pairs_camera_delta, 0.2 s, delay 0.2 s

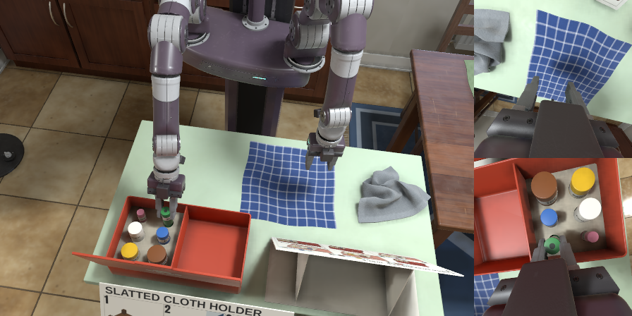R -202 157 1192, -8 87 49, -99 -13 7, 27. L 243 19 1232, -3 58 82, -100 -3 -2, 55. Base. Camera 1155, 3 -58 -81

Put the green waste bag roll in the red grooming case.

R: position x=-1 y=+5 z=+6 grip=-5 | L: position x=+0 y=+0 z=+0 | base forward=+0 left=+0 turn_left=+0.0
